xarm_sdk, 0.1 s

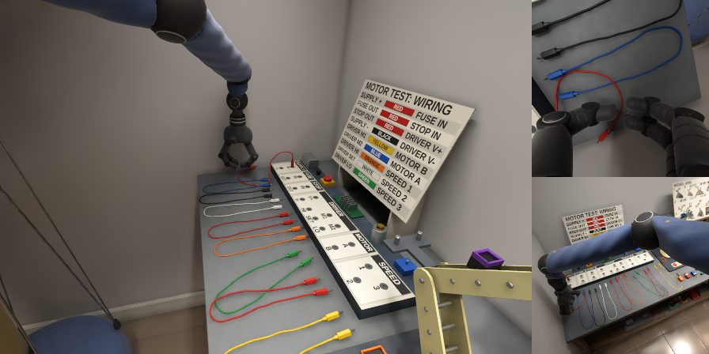R 827 122 55, -2 3 -100, -82 57 3, 10, tips 0 -16 157, 15 16 160, -15 16 159. Base. Camera 543 -840 538, 34 81 -47, 92 -39 0
arm.set_servo_cartesian([826.6, 122.5, 54.8, 178.2, 0.9, -125.0])
arm.set_gripper_position(56)
arm.move_thumb(0.0, -16.4, 157.3)
arm.move_index(15.2, 16.1, 159.6)
arm.move_middle(-15.2, 16.2, 159.2)
base.move(0.0, 0.0, 0.0)

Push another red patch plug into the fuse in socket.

arm.set_servo_cartesian([825.9, 128.4, 35.7, 178.3, 1.1, -115.1])
arm.set_gripper_position(73)
arm.move_thumb(0.0, -17.9, 158.1)
arm.move_index(15.2, 16.5, 160.3)
arm.move_middle(-15.2, 16.8, 159.9)
base.move(-0.1, 0.0, 0.0)
